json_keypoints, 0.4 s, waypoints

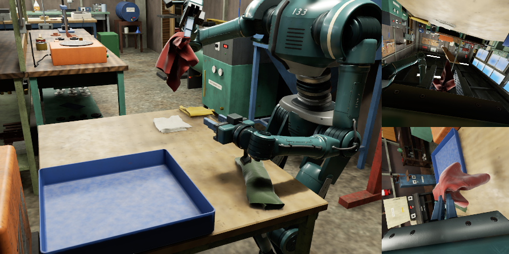R 436 -86 376, 42 63 -66, 0 -72 -69, 6. L 413 84 149, 14 -99 0, 99 14 -1, 44. Base. Camera 873 958 518, -37 -85 -37, -92 40 2
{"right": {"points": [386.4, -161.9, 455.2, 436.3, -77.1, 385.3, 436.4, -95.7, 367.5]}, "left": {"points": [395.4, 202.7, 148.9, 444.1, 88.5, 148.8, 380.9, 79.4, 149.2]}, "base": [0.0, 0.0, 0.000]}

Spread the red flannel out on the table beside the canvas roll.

{"right": {"points": [379.4, -158.5, 456.9, 428.4, -72.4, 388.0, 428.5, -90.4, 370.2]}, "base": [0.2, 0.0, 0.000]}
